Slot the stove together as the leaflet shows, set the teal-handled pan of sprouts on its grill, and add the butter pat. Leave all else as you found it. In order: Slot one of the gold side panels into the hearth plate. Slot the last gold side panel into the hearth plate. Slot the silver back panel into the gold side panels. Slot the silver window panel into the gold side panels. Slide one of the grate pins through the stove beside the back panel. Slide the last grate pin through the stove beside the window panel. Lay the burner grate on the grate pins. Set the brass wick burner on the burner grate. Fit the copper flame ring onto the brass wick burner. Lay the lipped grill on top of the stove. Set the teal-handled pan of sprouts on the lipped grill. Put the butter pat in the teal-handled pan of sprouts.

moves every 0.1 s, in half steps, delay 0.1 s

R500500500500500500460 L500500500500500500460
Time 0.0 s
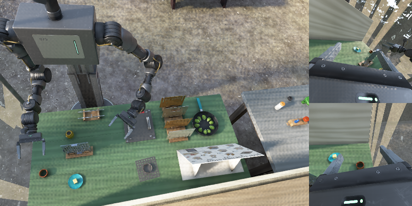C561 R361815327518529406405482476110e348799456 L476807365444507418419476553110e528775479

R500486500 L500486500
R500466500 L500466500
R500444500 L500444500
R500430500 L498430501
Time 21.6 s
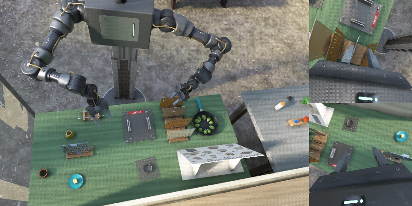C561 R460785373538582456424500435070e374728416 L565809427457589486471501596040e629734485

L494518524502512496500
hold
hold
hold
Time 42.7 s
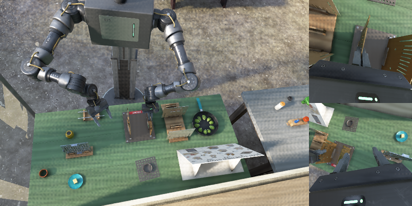C561 R460785373538582456424500435070e374728416 L529835400507591458402500482002e576736417

hold
hold
hold
hold
L500474500
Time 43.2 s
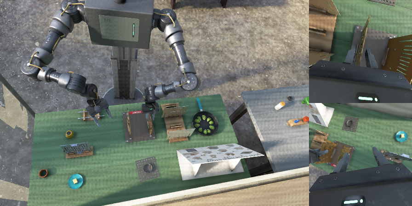C561 R460785373538582456424500435070e374728416 L529835400507591458402500482030e576736417

L500450500500500500510
L504432499500506500500
L512432498500512500500
L525444495502524499500
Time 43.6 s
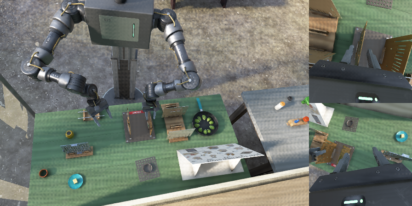C561 R460785373538582456424500435070e374728416 L529827400507591458401500484040e577731416

L533458493502534499500
L539468490500542500500
L540470492498544501500
L540470492498544501500e591468564
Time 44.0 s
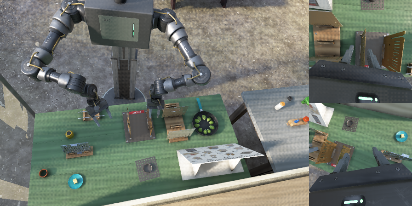C561 R460785373538582456424500435070e374728416 L535817399499591458400501504040e591723421

L539470493500542500500
L538470492500544500500
L536472493501544502500
L538476492498542501500
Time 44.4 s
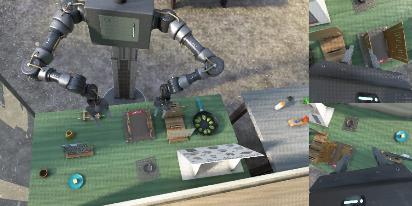C561 R460785373538582456424500435070e374728416 L543812397487591460406501533040e607717433

L539482493500542500500
L542490493500544500500
L540496495500544500500
L540502495500542500500
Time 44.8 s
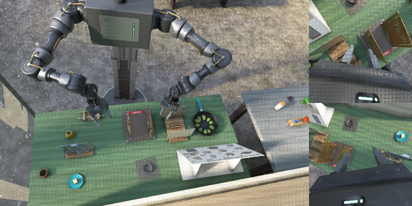C561 R460785373538582456424500435070e374728416 L552808396474591467421500562040e618713445

L540506495500542500500
L540510495500542500500
L542514493500542500500
L542514493500544500500e500492500
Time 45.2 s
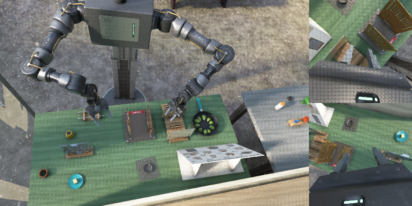C561 R460785373538582456424500435070e374728416 L558809395467591474439500579040e620713449

L540514495500544500500e495494491
L539512496500542500500e492490488
L539514496500540500500
L533510496500532500500
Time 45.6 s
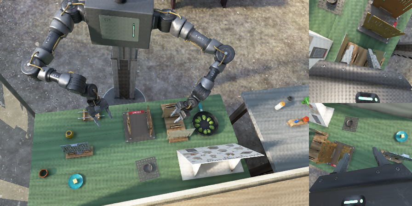C561 R460785373538582456424500435070e374728416 L566812394460591485465500594040e619712448

L524508498500524500500
L513504500500514500500
hold
hold
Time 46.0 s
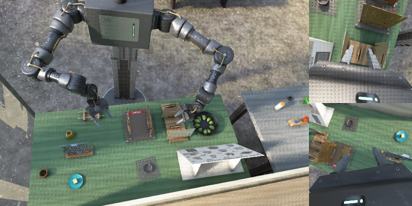C561 R460785373538582456424500435070e374728416 L572814393458590493482500598040e618711445

hold
L500500500
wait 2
L511508482
L521516463
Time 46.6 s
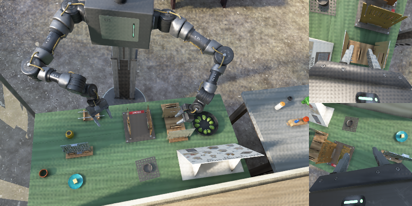C561 R460785373538582456424500435070e374728416 L572814393458591493482500598040e618711445

L532524442
L534528435
L530536443
L522544458499498498500
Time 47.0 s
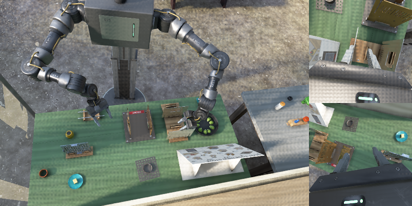C561 R460785373538582456424500435070e374728416 L578818382458590493482499598040e613714439

L513552478
L506556492
L502554499
L500546500
